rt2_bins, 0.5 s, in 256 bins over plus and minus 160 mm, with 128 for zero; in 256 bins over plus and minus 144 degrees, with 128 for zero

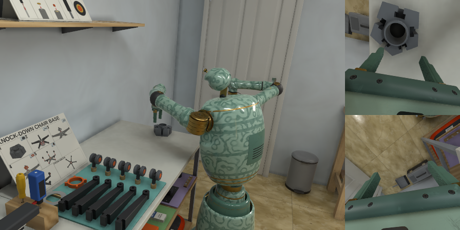R 328 -429 161, 0 -1 -100, 0 100 -1, 110. L 626 25 110, 0 1 -100, -39 92 1, 82. Base. Camera -707 1353 791, 63 -70 -32, -73 -68 7

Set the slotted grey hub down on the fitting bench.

0 128 128 128 128 128 128 0 114 103 130 128 128 128 65 128 128 128
